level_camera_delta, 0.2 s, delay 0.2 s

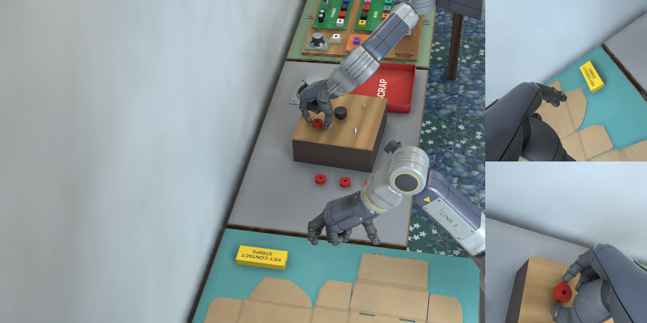R 67 1190 1426, 0 100 0, -76 0 64, 20, tips 15 23 124, 15 72 125, 7 43 74, -10 40 66, -21 39 59. L 92 1125 982, 0 100 0, 99 0 -17, 96, tips 15 12 123, 23 -106 124, 6 -106 125, -10 -40 66, -21 -39 60. Base. Camera 1288, -7 67 74, 100 10 0

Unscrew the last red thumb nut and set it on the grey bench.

R500500499500574500493t500504500i500495500m500500499r500500500l500500500 L500500499500500500500t500500500i500500500m500500500r500500500l500500500 B500500500
